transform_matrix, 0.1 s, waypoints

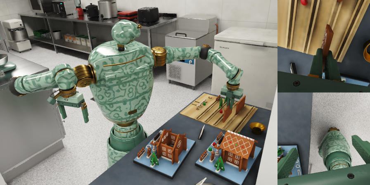R 360 -361 322, 0 0 -100, -76 -65 0, 110. L 455 497 125, -1 -3 -100, 92 40 -2, 7. Base. Camera 1267 -449 871, -81 37 -47, 45 89 -9
right matrix: 0.651 -0.759 0.001 0.360 -0.759 -0.651 -0.002 -0.361 0.002 0.001 -1.000 0.322; gripper: 0.110
left matrix: -0.402 0.916 -0.011 0.455 0.915 0.402 -0.027 0.497 -0.020 -0.020 -1.000 0.125; gripper: 0.007
base: 0.000 0.000 0.000

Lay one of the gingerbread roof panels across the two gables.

right matrix: 0.651 -0.759 0.001 0.361 -0.759 -0.651 -0.002 -0.360 0.002 0.000 -1.000 0.323
left matrix: -0.566 0.823 -0.040 0.461 0.819 0.556 -0.145 0.424 -0.097 -0.115 -0.989 0.148; gripper: 0.005
